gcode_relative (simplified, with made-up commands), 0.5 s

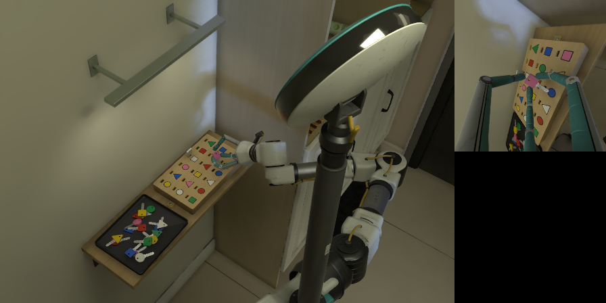R 665 -251 98, 77 15 -62, -63 8 -77, 28, tips 0 -19 199, 18 10 199, -19 9 200. Base. Camera -318 538 1514, 51 -43 -74, -62 -78 3

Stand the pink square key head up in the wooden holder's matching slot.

G91 G1 X23.3 Y-47.7 Z-4.3 A-5.4 B-18.4 C7.4 S23.9
